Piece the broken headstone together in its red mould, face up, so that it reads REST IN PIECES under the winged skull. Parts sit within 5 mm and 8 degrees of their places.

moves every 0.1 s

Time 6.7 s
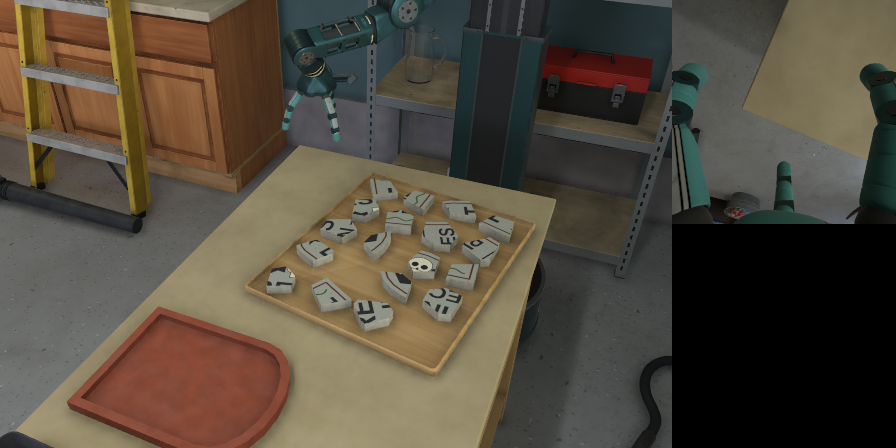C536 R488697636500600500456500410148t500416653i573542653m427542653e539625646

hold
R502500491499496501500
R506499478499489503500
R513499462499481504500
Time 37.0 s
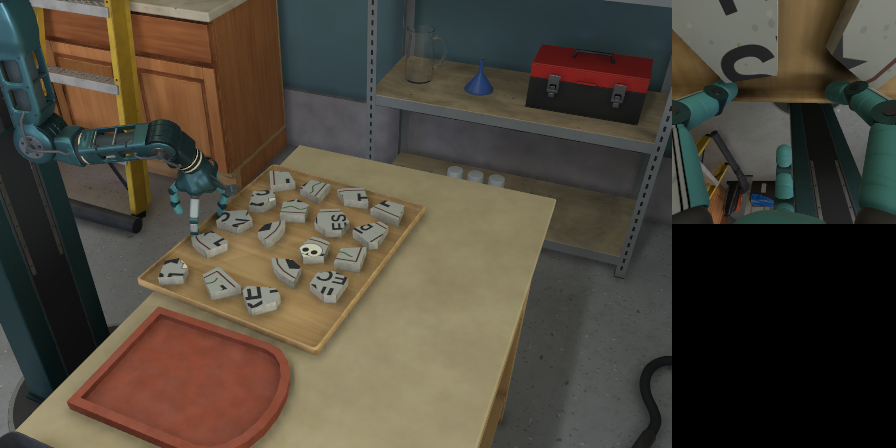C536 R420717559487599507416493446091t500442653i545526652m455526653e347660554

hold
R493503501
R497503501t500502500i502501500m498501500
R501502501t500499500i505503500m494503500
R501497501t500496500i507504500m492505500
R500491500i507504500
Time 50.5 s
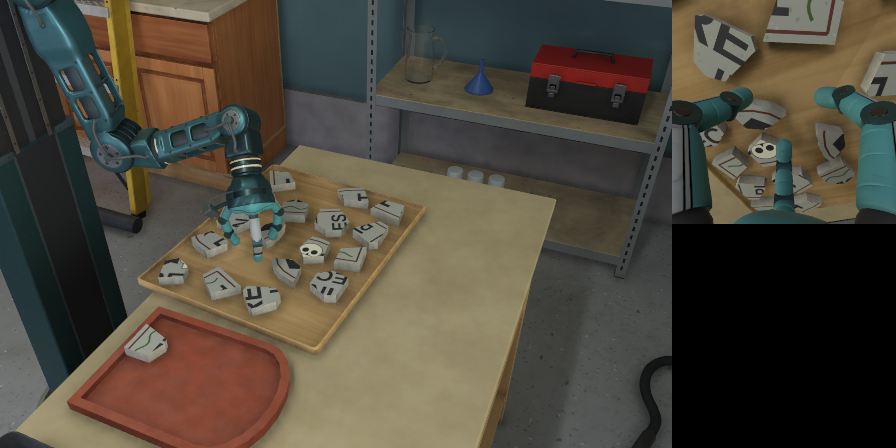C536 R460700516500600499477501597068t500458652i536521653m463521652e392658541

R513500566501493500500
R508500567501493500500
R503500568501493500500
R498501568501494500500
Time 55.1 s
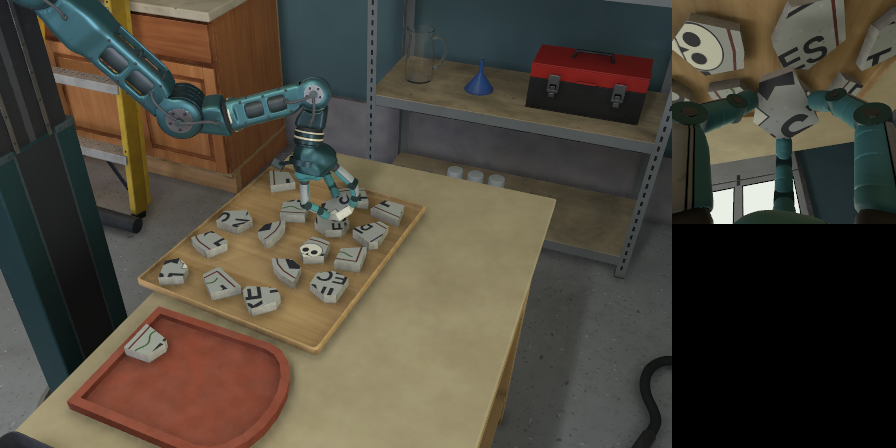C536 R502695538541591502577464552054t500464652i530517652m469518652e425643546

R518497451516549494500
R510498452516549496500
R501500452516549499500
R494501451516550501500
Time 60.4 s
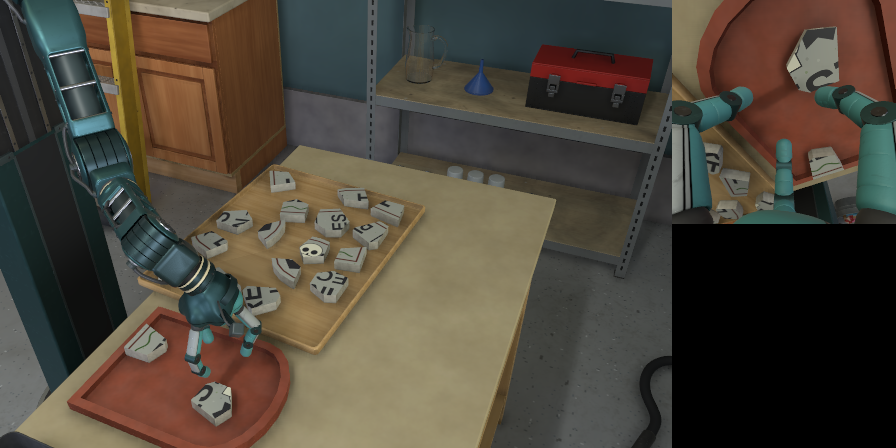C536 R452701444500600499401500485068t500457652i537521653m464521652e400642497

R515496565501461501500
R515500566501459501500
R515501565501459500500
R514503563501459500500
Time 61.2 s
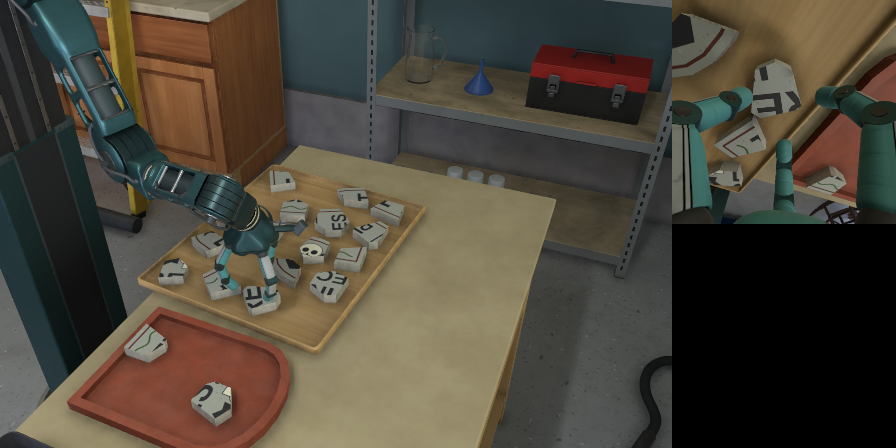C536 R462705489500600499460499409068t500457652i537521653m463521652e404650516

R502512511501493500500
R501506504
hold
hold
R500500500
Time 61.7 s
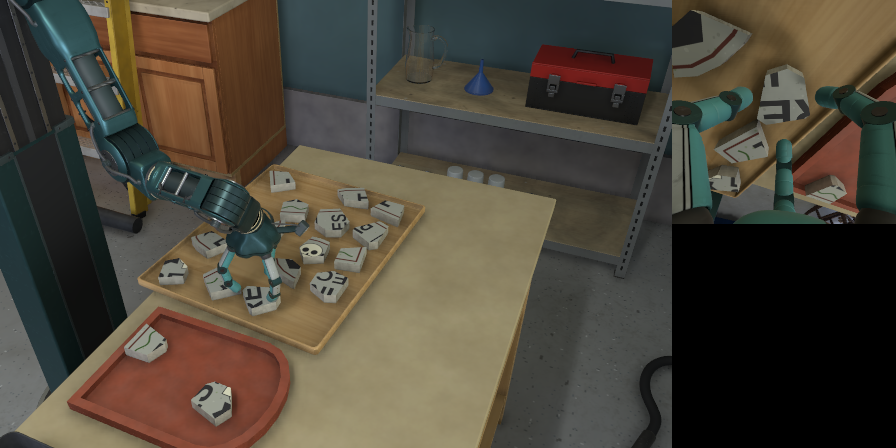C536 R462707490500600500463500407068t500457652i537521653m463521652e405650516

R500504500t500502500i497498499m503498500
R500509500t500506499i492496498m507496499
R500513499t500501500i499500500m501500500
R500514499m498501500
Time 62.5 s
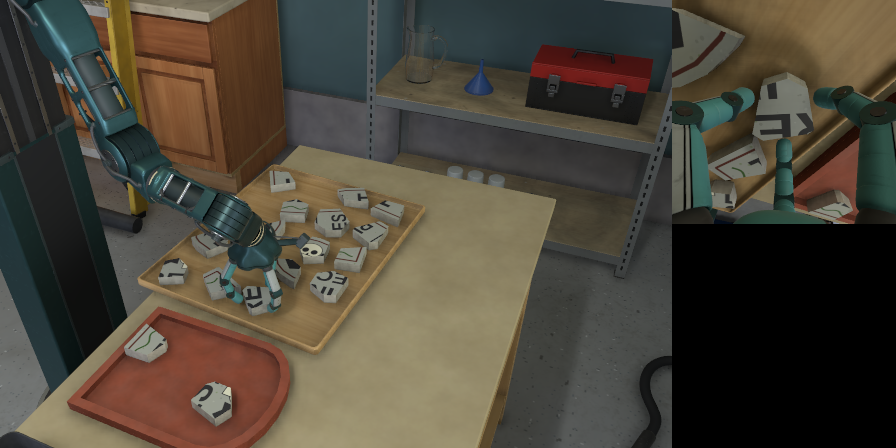C536 R462715490500600500463500407065t500459652i535520653m465520652e405649516

hold
hold
Rt500505500i496497500m504498500
hold
Rt500505500i495497500m504498500
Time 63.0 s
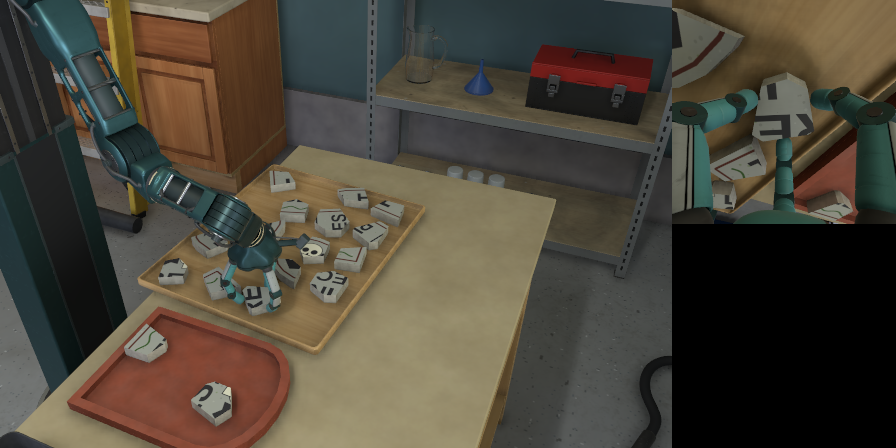C536 R462715490500600500463500407058t500463652i532518653m467519652e405649516

Rt500504500i496497500m504498500
Rt500501500i499499500m504498500
Ri499499500m501500500
Rt500505499i493496498m505497499
Rt500510498i488493496m510494497
Rt500512496i485491494m514492495
hold
R500491500500499500500i486492495
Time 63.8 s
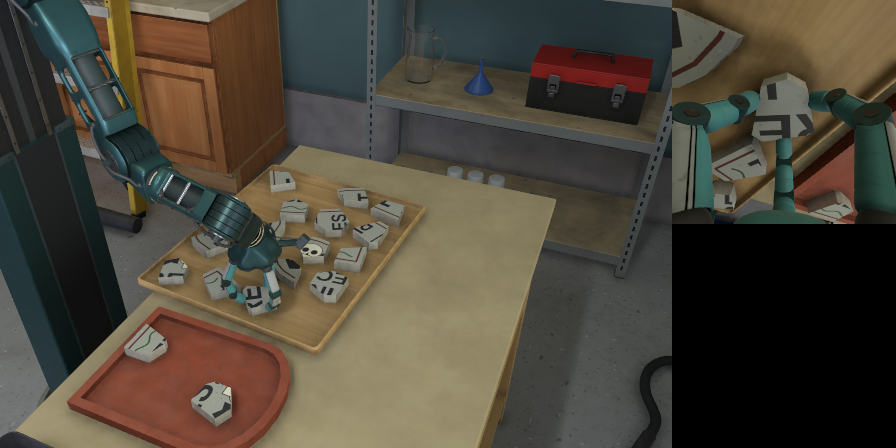C536 R462715490500600500463500407052t500465652i530517652m470517652e405649516

R500474499500498500500t500511497
R505465489498492498500
R513467472493482493500
R521474456487473489500
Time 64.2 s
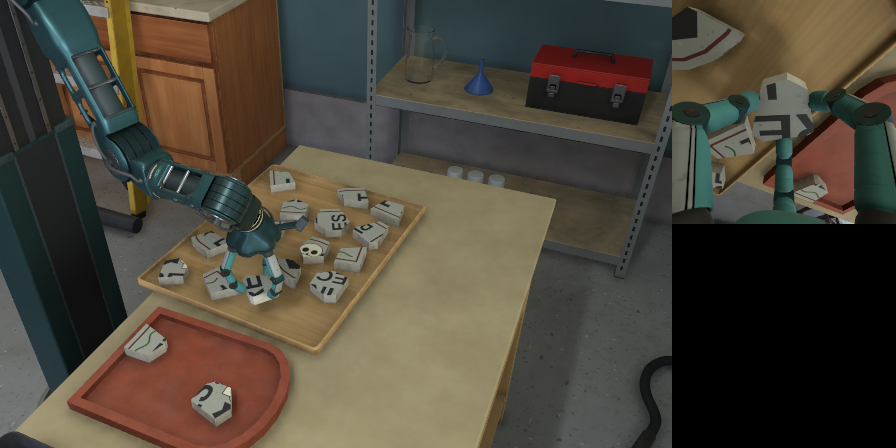C536 R464703485505600496475497403052t500465652i530517652m470517652e407647513

R526479446482467488500
R523484444479462491500
R514488449477458496500
R504492457478456501500
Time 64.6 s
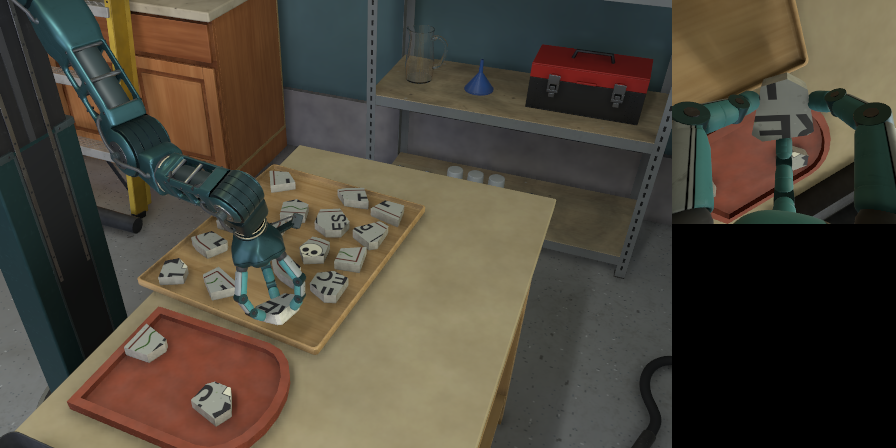C536 R474696462525594476525470408052t500465652i530517652m470517652e415639504

R495495465480454507500
R487499473484453512500
R479502481489453517500
R471505488495454520500
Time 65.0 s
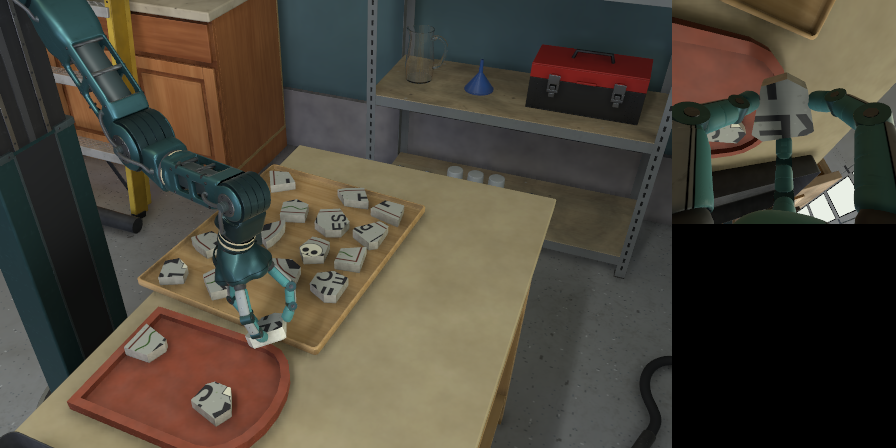C536 R469695450529592475580462453052t500465652i530517652m470517652e418634501

R463508496501455523500
R456511503506457524500
R452514509510460523500
R459514505509462518500
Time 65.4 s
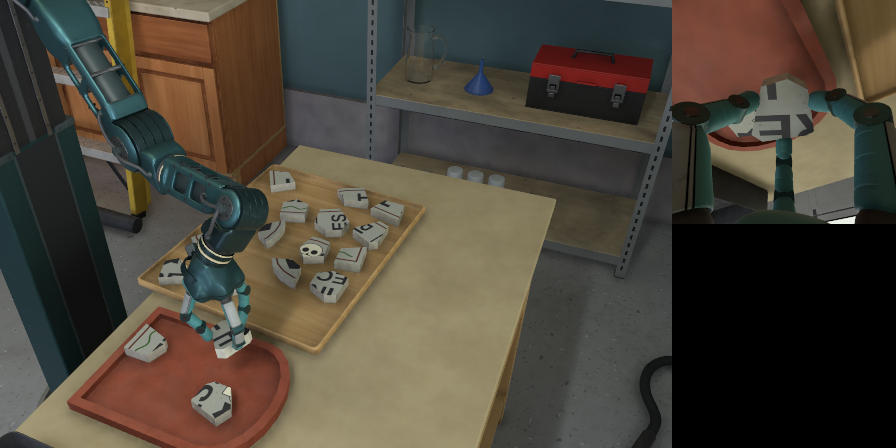C536 R451700450508600494599493510052t500465652i530517652m470517652e417635501

R475511493505464510500
R488511487501470504500i487491496m512492496
R494514488500479501500i487491496
R497513493499488500500i487491496
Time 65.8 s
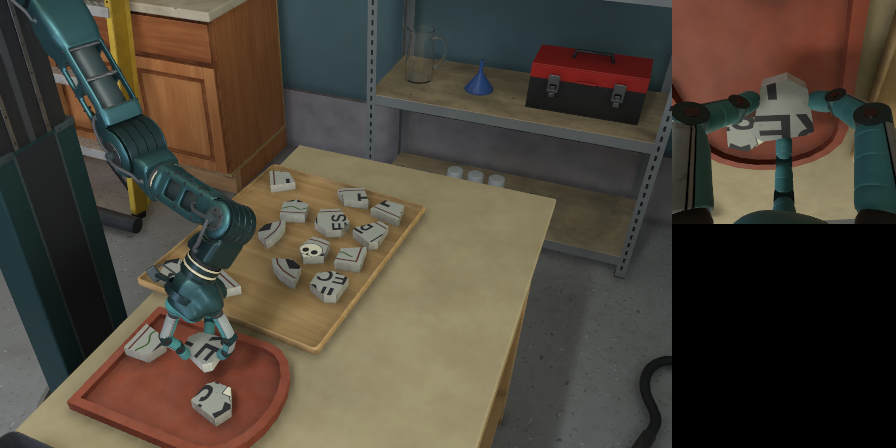C536 R443705447500600500586500550052t500465652i530517652m470517652e413638502

Ri487491495
Ri487491495m512492496
R501500501500500500500i487491495m512492496
Ri487491495m512492496
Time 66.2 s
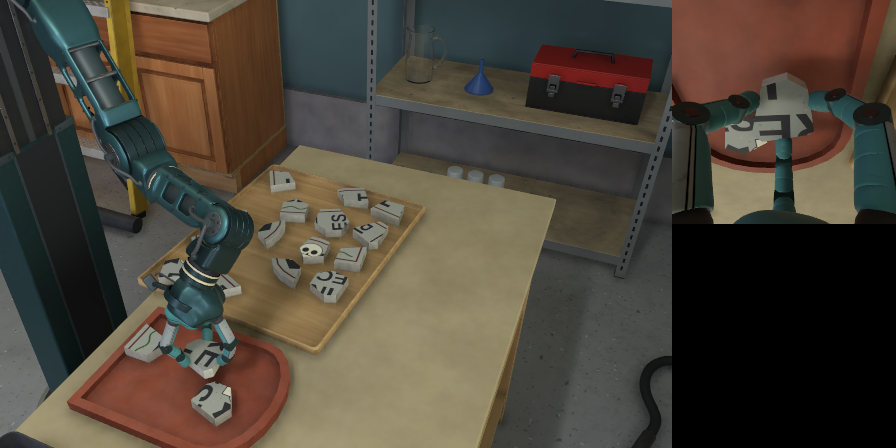C536 R443707446499600500584501554052t500465652i530517652m470517652e413639502

Ri487491495m512492496
Ri487491495m512492496
R500500500500500499500i487490495m512492496
R499502499i487490495m512492496
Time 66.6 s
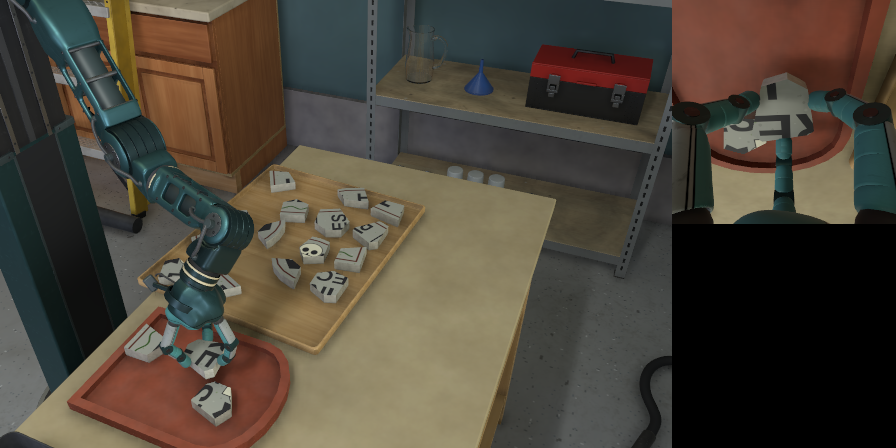C536 R443707446500600500584500554052t500465652i530517652m470517652e413639502

R499504499i487490495m512492496
R500505499i487490495m512492496
R500506500i487490495m512492496
R500508501i487490495m512492496
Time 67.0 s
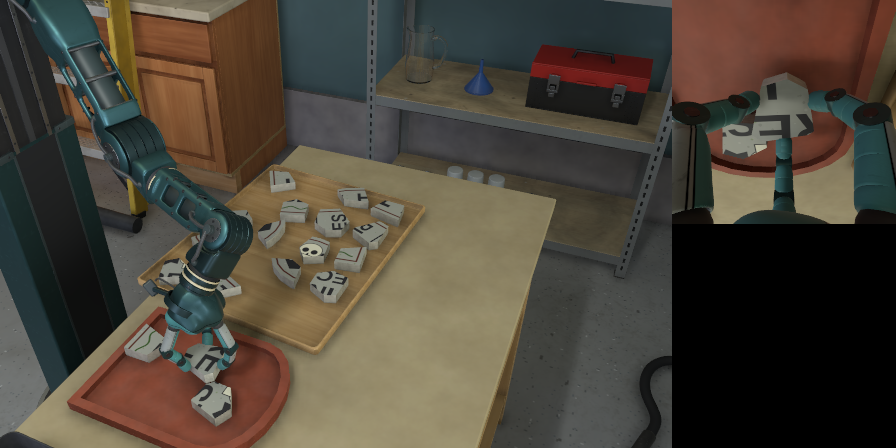C536 R443710446500600500584500554052t500465652i530517652m470517652e413638502

R500509500i487490495m512492496
R500510500i487490495m512492496
R500509500i488490495m512492496
R500507500i488490495m512492496
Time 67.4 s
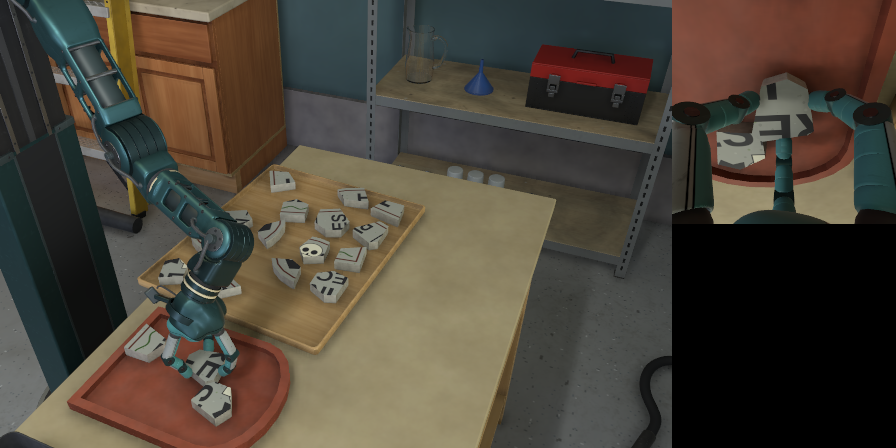C536 R443714446500600500584500554052t500465652i530517652m470517652e414637501

R501504500i488490495m512492496
Ri488490496m512492496
R500500500i488490496m512492496
Ri488490496m512492496
Ri488490495m512492496
Rt500506499i494495498m506496498
R500499500t500499500i499500500m501500500
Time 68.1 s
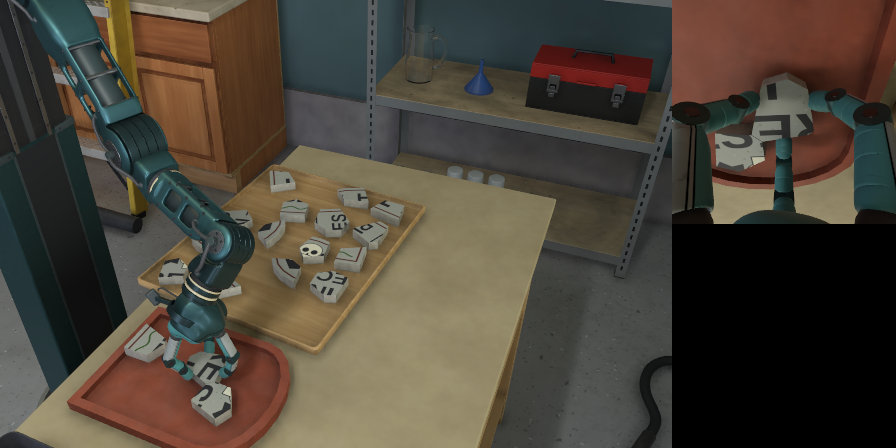C536 R443715446500600500584500554052t500465652i530517652m470517652e414637500

Ri501500500m499500500
R500499500t500499500i501501500m499501500
R501490501501499500500t500498500i502501500m498501500
R503475504t500498500i502501500m498501500
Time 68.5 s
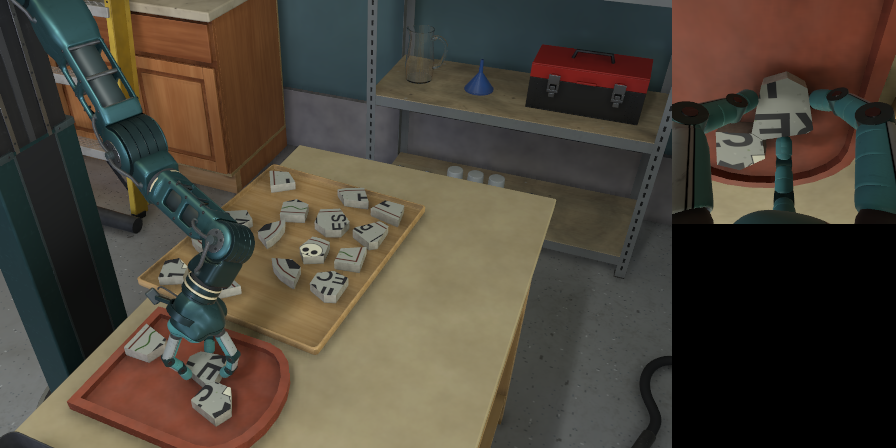C536 R443713446500600501584500555057t500463652i532518653m468518652e414637501

R513468513500496500500t500495500i505503500m495503500
R529470528500492500500
R540479541500489500500t500497500
R544488549500488500500
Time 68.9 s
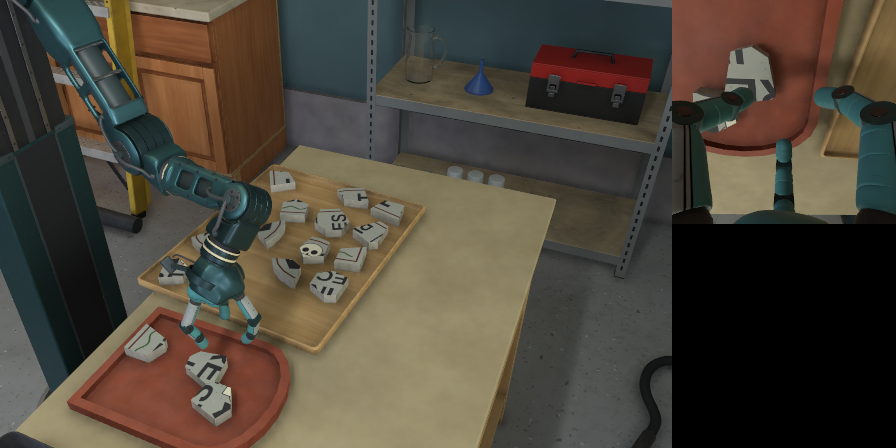C536 R454701456500600500578499563067t500458652i536521653m464521652e416640508

R543496554500487500500t500499500
R540499557500487500500
R536500559500487500500
R533500561500486499500
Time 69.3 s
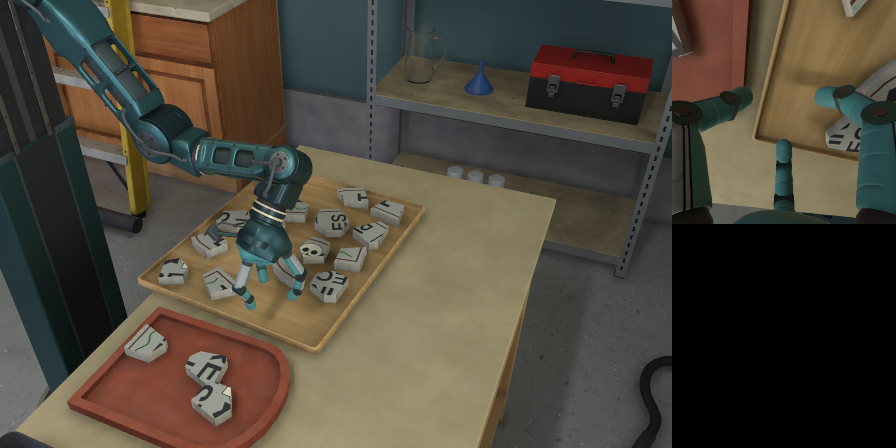C536 R470700479500600500565500576068t500457652i537521653m464521652e422641521

R529500563500486499500
R524500565501487500500
R520500565501487500500
R516500567501486500500
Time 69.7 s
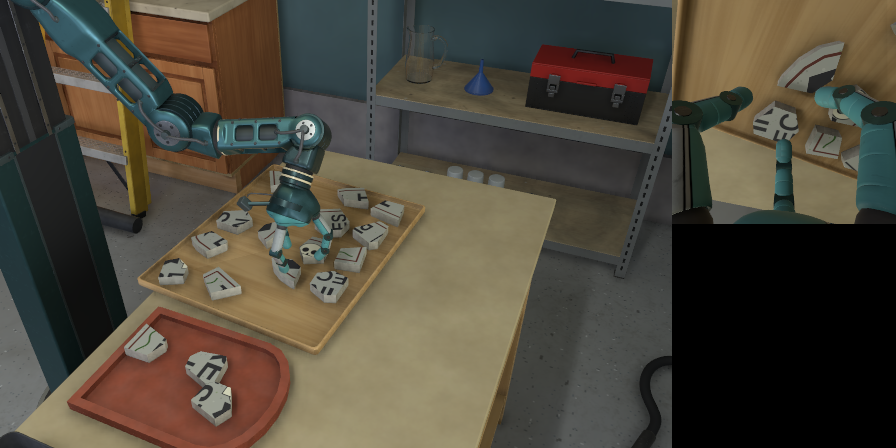C536 R481700506500600499549500587068t500457652i537521653m464521652e425642534

R512500568500486500500
R508500569500486500500
R503500568501486500500
R499500568501486500500
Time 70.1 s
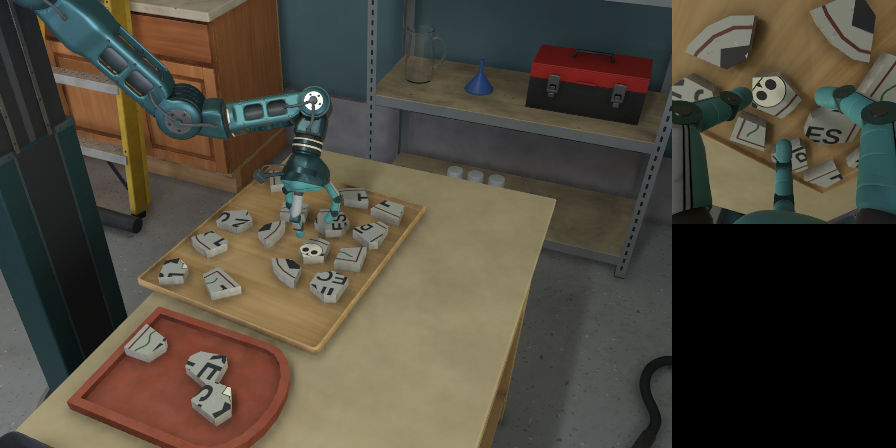C536 R485700535500600499530501596068t500457652i537521653m464521652e424643547

R495500569501486500500
R490500568501486500500
R486500567501486500500
R483500567501485499500
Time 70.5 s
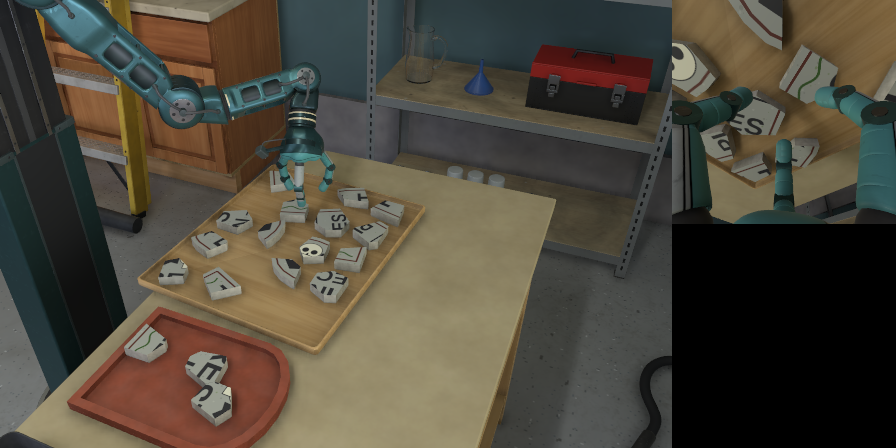C536 R481700564500600500510500600068t500457652i537521653m464521652e420644560

R481500566501485498500
R478501562501485498500
R475505554501487500500
R473511543500490502500
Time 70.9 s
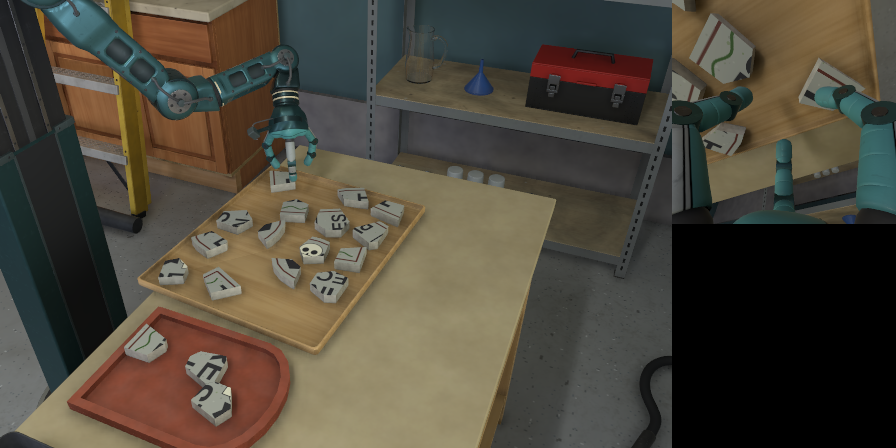C536 R472701590503600500488500599068t500457652i537521653m464521652e414645571

R477515530500494502500
R485516517500497501500
R492513508500498501500
hold
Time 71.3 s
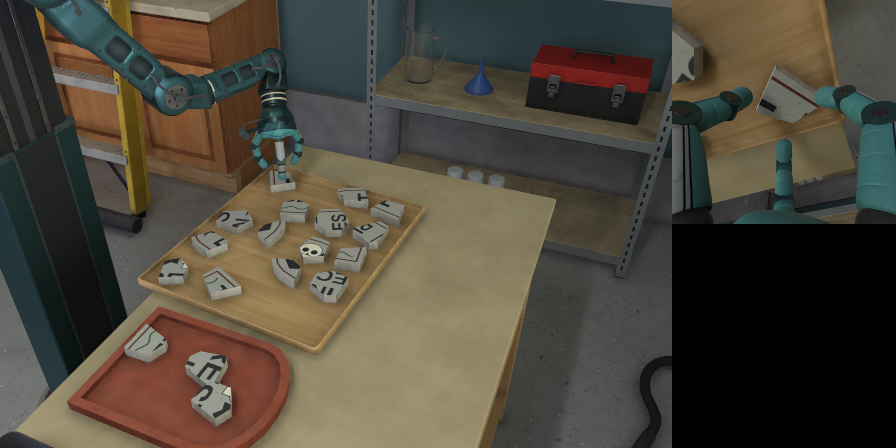C536 R465707599500600499482501598068t500457652i537521653m464521652e411645575

hold
hold
hold
R500506501
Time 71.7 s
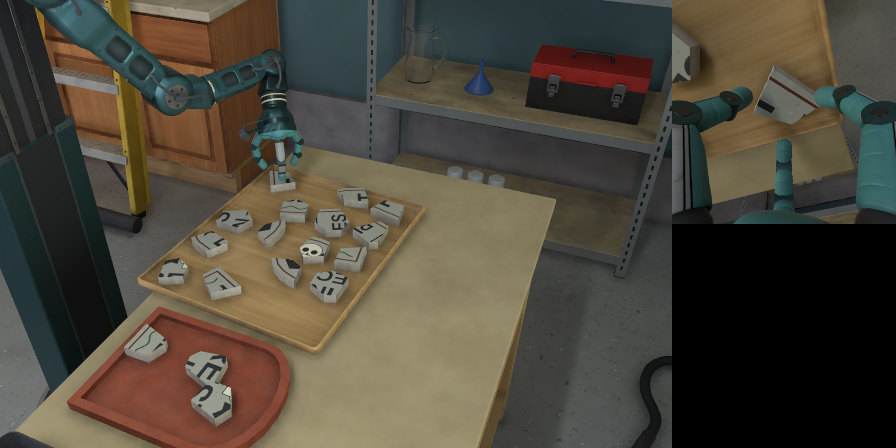C536 R465707599500600500482500598068t500457652i537521653m464521652e411645575

R500513501
R501515501
R501513500501500500500
R500510500
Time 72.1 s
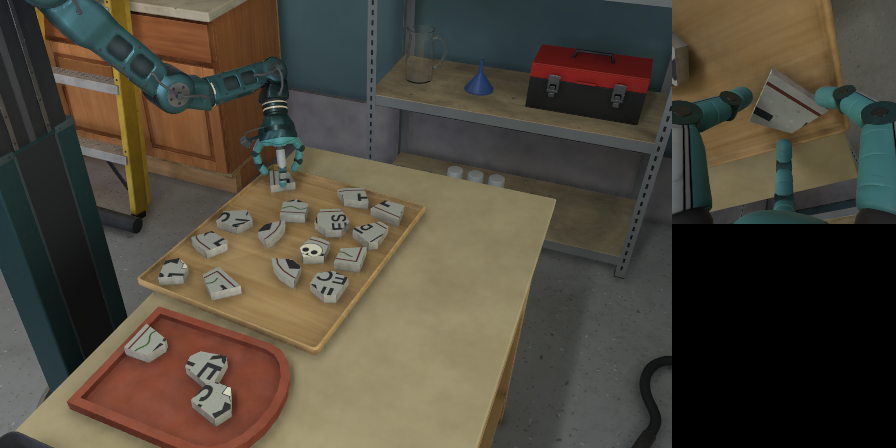C536 R465713599500600500482500598068t500457652i537521653m464521652e412644575

R499508500
hold
R500501500
hold
hold
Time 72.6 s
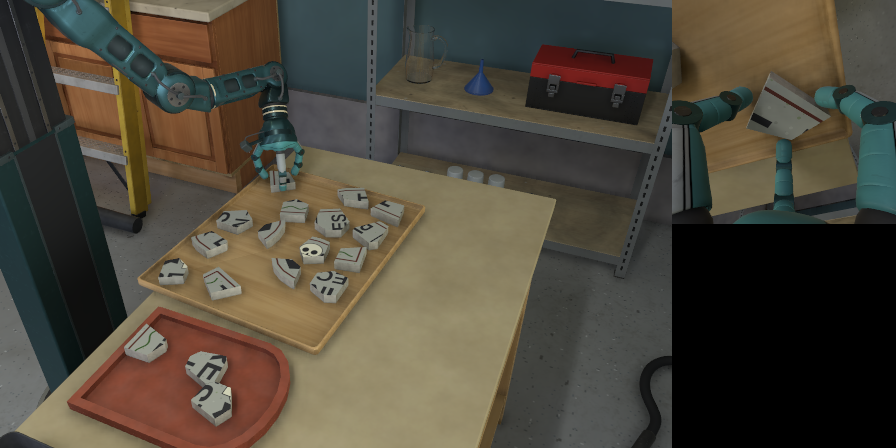C536 R465715600500600500482500598068t500457652i537521653m464521652e412644575

Rt500505500i495497500m504498500
hold
Rt500505500m504498500
Rt500505500i495497500m504498500
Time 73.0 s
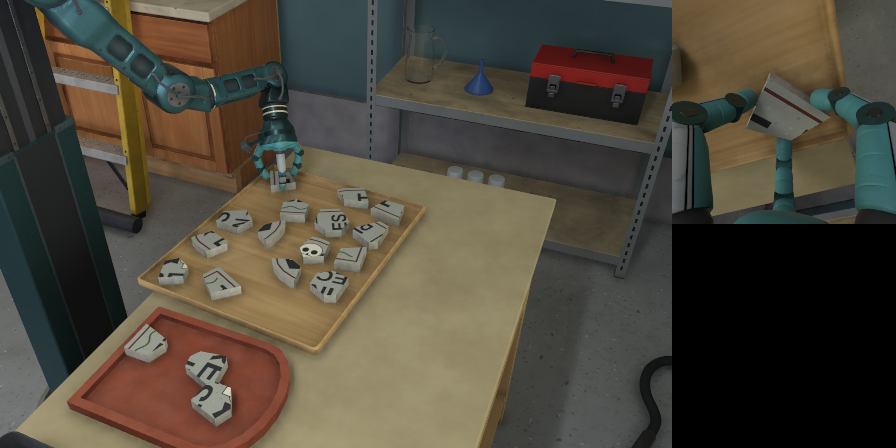C536 R465715599500600500482500598058t500463653i532518653m467519652e412644575

Rt500505500i495497500m504498500
Rt500501500i498499500m501499500
Rt500504498i493496497m507496498
Rt500509497i488493495m512493496
Rt500511497i486492495m515491495
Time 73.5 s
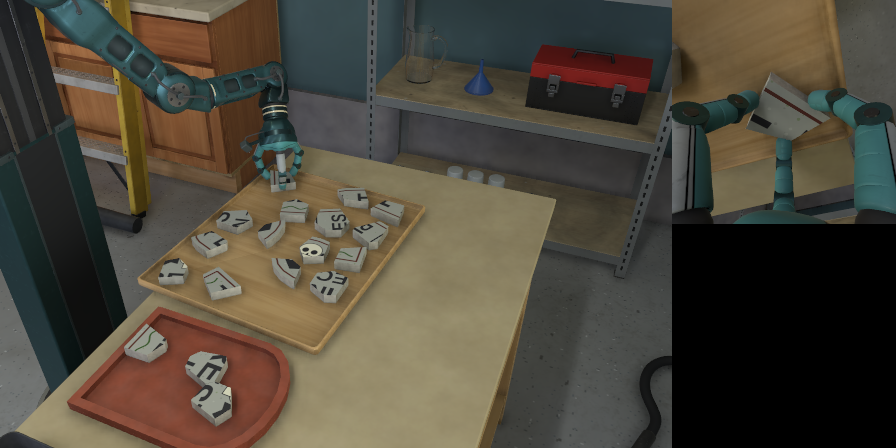C536 R465715599500600500482500598055t500465652i530517652m468518652e412644575

hold
R500490500
R500475499
R509462499501502497500
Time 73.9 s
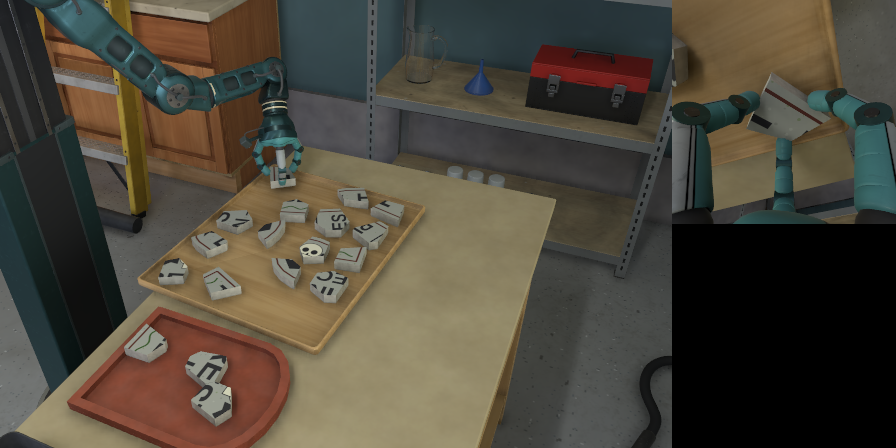C536 R465710599500600500482500598054t500466652i530517652m468518652e411645575

R526455498504504493500
R541456493506509490500
R550463484508516488500
R554474472509525489500
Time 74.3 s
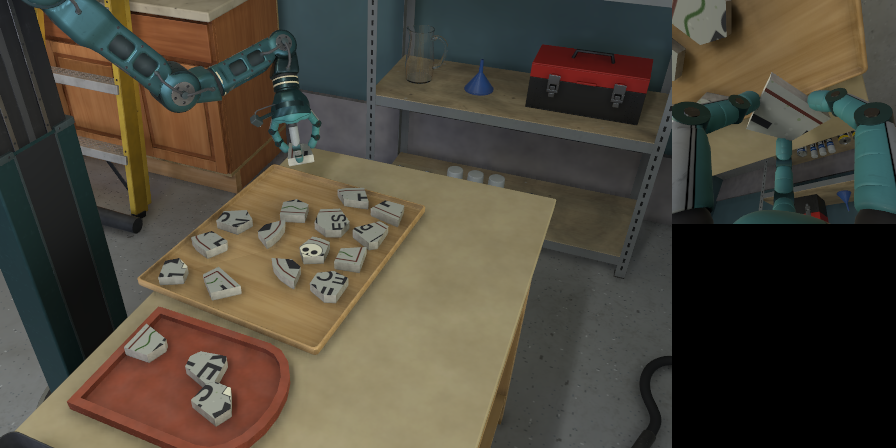C536 R480693596514599507494493600054t500466652i530517652m469518652e417642573

R553484462510532491500
R549490454511537492500
R544493449512541493500
R539495445513544494500
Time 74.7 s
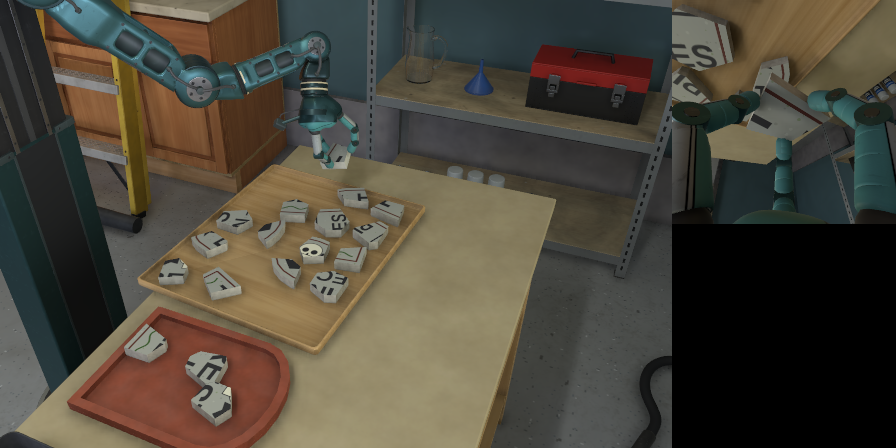C536 R501688578531595511542476587054t500466652i530517652m469518652e430635564

R534496442514547495500
R526498440515548496500
R518498439514548498500
R510499438514548501500
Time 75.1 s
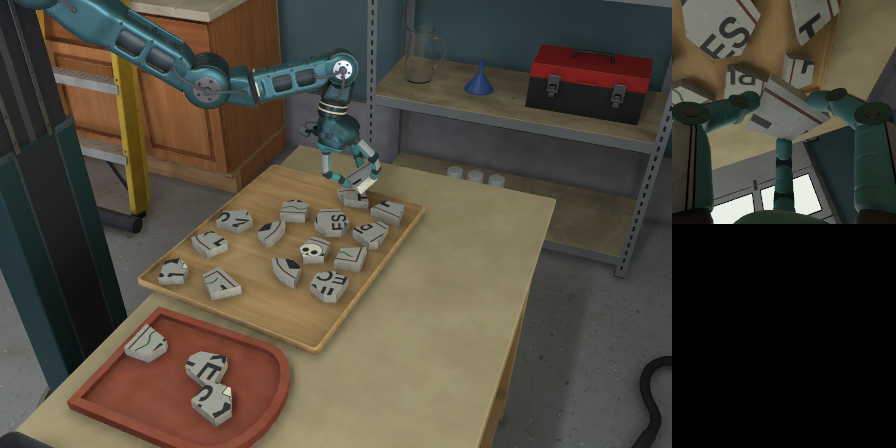C536 R513687554541591505585460535054t500466652i530517652m469518652e439629550

R504499437513548502500i486493495
R496501436513548504500i486494495
R488503436512548506500i486494495
R481503436512547508500i486494496
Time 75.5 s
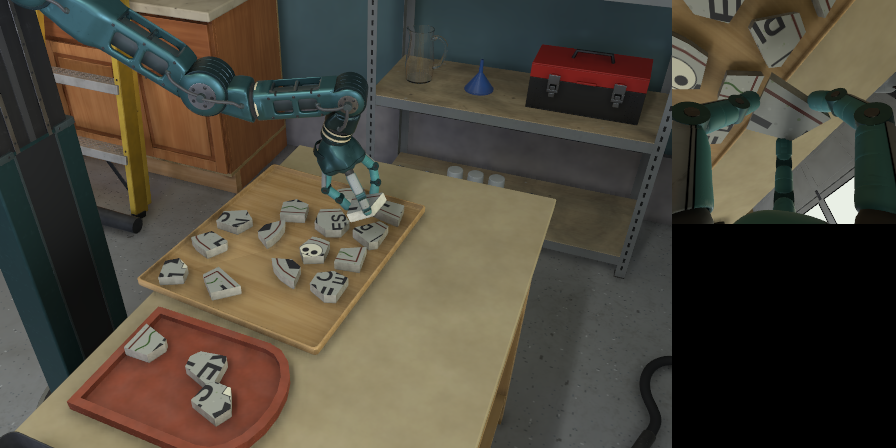C536 R512687527536593494586465464054t500465652i530517652m469518652e441625533

R474504438511545509500i486494496
R469505440511543510500i486494496
R464506442510541511500i486494495
R460505444509540511500i486494495
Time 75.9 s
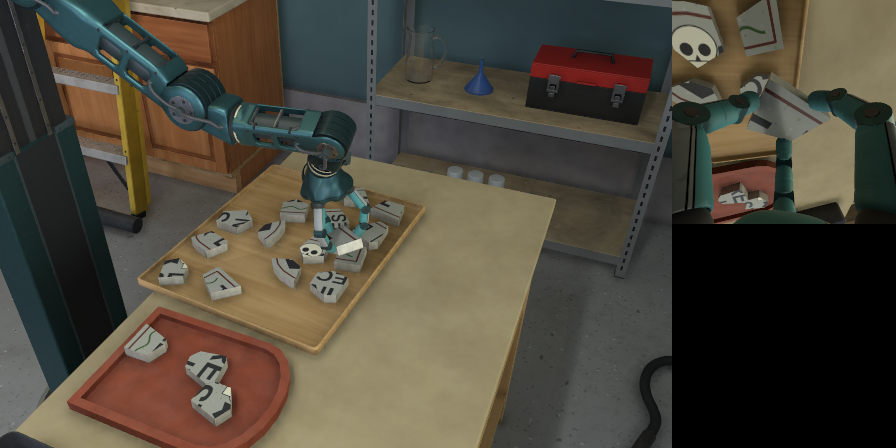C536 R499690501517598493550485415054t500466652i530517652m469518652e438624516

R456506447509540511500i486494496
R456505448508540509500i486494496
R459504446506542507500i486494496
R463502443503545504500i486494496
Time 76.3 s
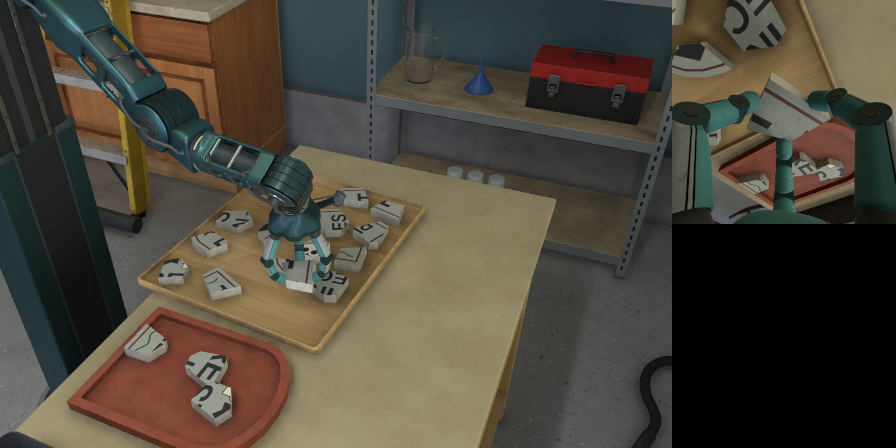C536 R481692479501600499495499400054t500466652i530517652m469518652e427626501

R465500441501548501500i486494496
R463500441500548500500i486494496
R461500443500548500500i486494496
R458500445500548500500i486494496
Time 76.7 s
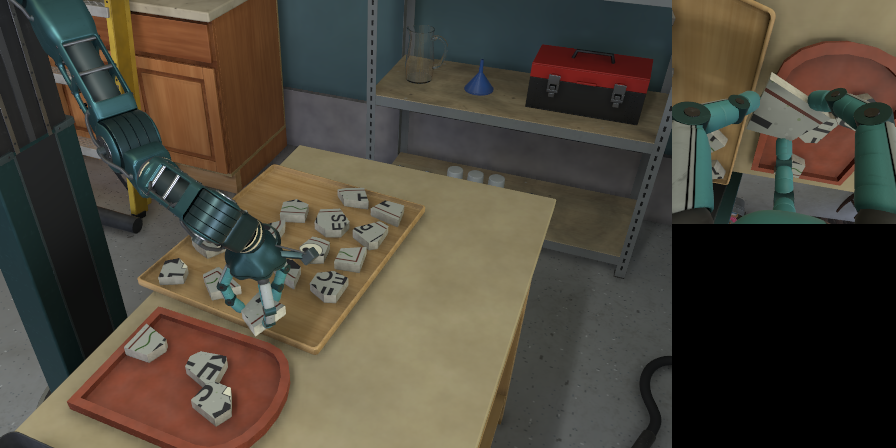C536 R466692454500600501432501427054t500466652i530517652m469518652e412632493

R455500448499548500500i486494496
R453500451499546500500i486495496
R451500455499545501500i486495496
R453500460500542501500i486495496
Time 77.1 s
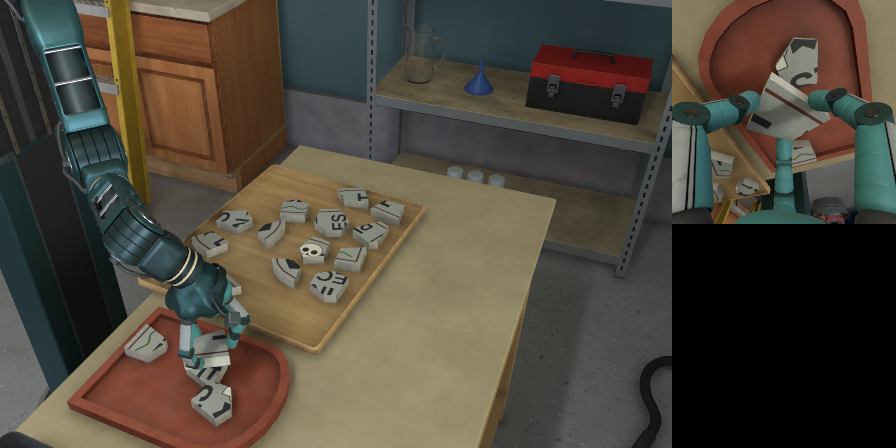C536 R446692433500600500401500486054t500466652i530517652m469518652e399637490

R458500467500537500500i485495496
R465500475499529500500i485495496
R475499483499520501500i485495496
R485500491500512501500i485495495
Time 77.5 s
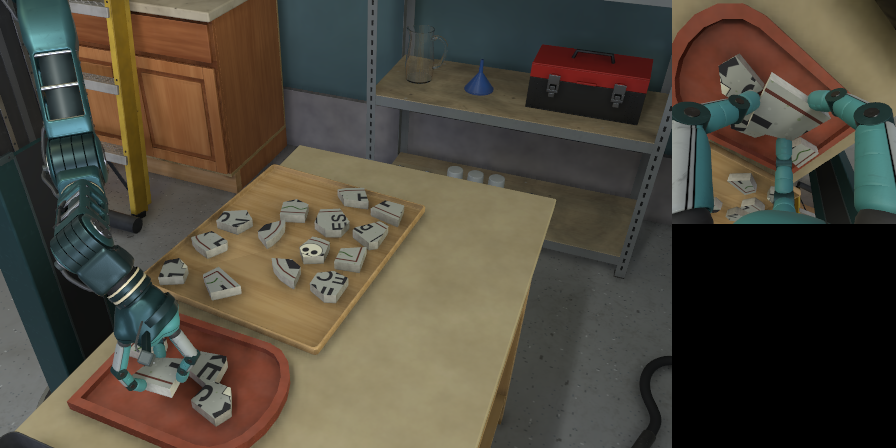C536 R431692422501600500405500530054t500466652i530517652m469518652e392639489

Ri485495495
R499500500499501500500i485495495
Ri486495496m515492495
Ri486495496m515492495
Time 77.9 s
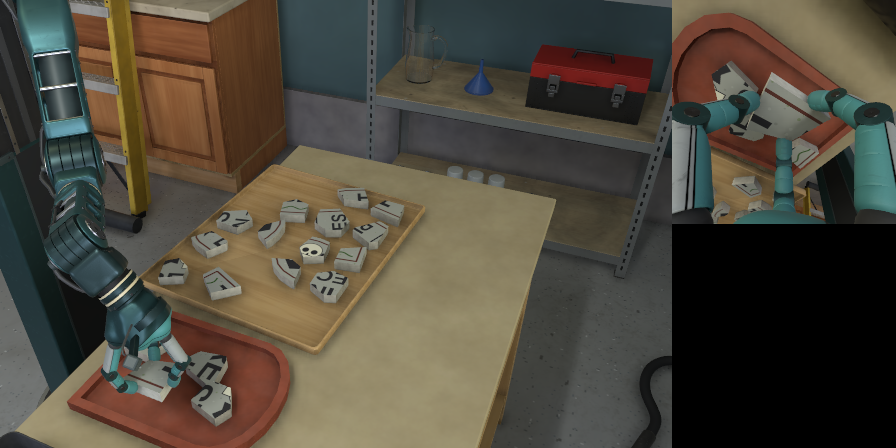C536 R429692421501600500406501534054t500466652i530517652m469518652e391639490

Ri485495496m515492495
R500502500i485495496m515492495
R500508500i485495496m515492495e501508499
R500517500i485495495m515492495e501516499
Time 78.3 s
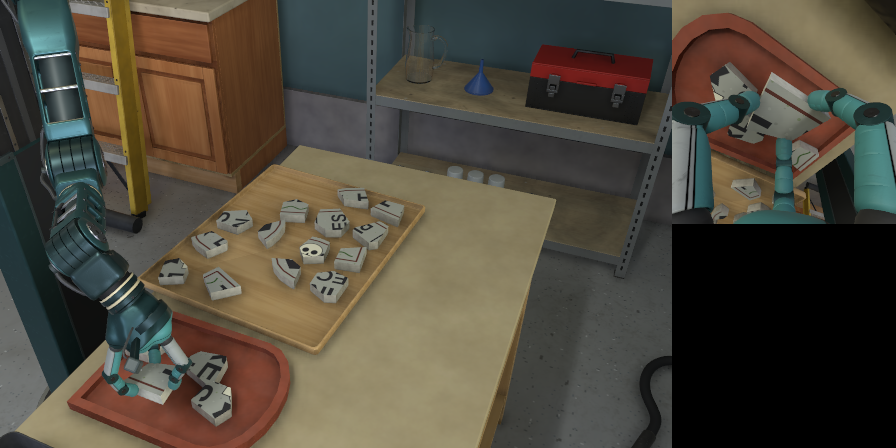C536 R429695421501600500406501534054t500466652i530517652m469518652e391640490

R500524500i485495495m515492495e501521499
R501525500i485496495m515492495e501521499
R500522500i485496496m515492495e500521499
R500519500i485496496m515492495e500521499
